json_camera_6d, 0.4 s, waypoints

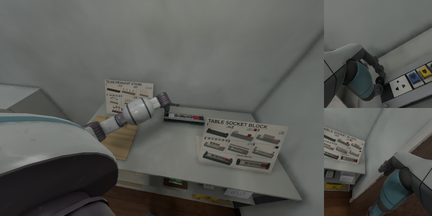R 465 300 -104, 0 72 70, 56 -58 59, 119, tips 21 -14 152, 30 130 154, 6 130 154. L 36 24 927, -1 70 71, -8 71 -70, 2, tips 18 -40 152, 39 -71 154, 9 -54 85. Base. Head 34 44. Camera 731, 0 -72 -70
{"right": {"position": [0.465, 0.300, -0.104], "rotation": [-0.826, -0.392, 0.404, 0.563, -0.575, 0.593], "gripper": 0.119, "thumb": [0.021, -0.014, 0.152], "index": [0.030, 0.130, 0.154], "middle": [0.006, 0.130, 0.154]}, "left": {"position": [0.036, 0.024, 0.927], "rotation": [0.997, 0.062, -0.044, -0.075, 0.711, -0.699], "gripper": 0.002, "thumb": [0.018, -0.040, 0.152], "index": [0.039, -0.071, 0.154], "middle": [0.009, -0.054, 0.085]}, "base": [0.000, 0.000, 0.000], "head": [0.598, 0.772]}

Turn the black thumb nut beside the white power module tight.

{"right": {"position": [0.466, 0.301, -0.105], "rotation": [-0.826, -0.392, 0.404, 0.563, -0.575, 0.593], "gripper": 0.119, "thumb": [0.021, -0.014, 0.152], "index": [0.030, 0.130, 0.154], "middle": [0.006, 0.130, 0.155]}, "left": {"position": [0.037, 0.023, 0.927], "rotation": [0.952, 0.220, -0.212, -0.306, 0.675, -0.671], "gripper": 0.000, "thumb": [0.024, -0.067, 0.143], "index": [0.028, -0.049, 0.144], "middle": [0.009, -0.055, 0.079]}, "base": [0.000, 0.000, -0.002], "head": [0.597, 0.772]}
